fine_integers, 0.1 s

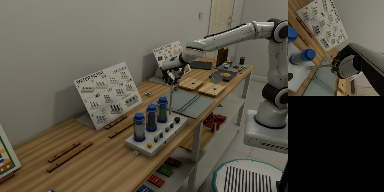R 605 169 1018, -2 -45 -89, 97 -21 8, 5, tips 20 53 176, 32 79 178, 7 79 178, -14 61 79, -31 59 72. Base. Camera 288 1327 1517, 35 -83 -44, -92 -39 0
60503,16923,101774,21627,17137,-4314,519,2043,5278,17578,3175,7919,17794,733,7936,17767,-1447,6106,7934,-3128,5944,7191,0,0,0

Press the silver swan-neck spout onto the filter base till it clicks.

60380,16977,101482,21676,16990,-4274,0,2453,8681,16183,2872,5839,16881,717,6247,16884,-1471,6150,7912,-3060,5934,7188,3,-3,0
